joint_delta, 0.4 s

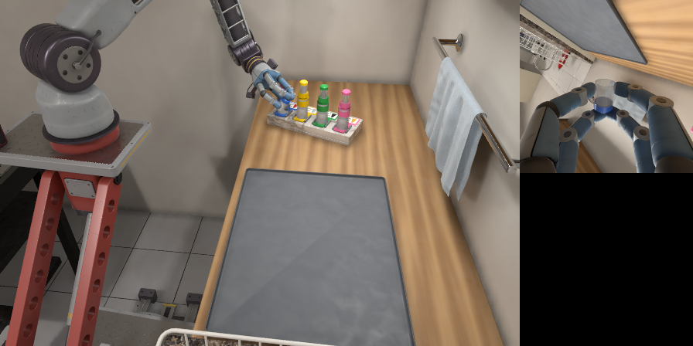R joints 30 59 99 -68 80 39, 494 -448 181, -69 -66 -30, 70 -53 -47, 19, tips 18 -19 146, 18 16 146, -18 4 146, -18 -6 146. Torso joints 562. Base. Camera -582 -596 739, 78 17 -60, 20 -98 -1

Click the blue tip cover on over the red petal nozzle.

R405543449377588666485t500522490i500470485m500469479r500529482 B500500500
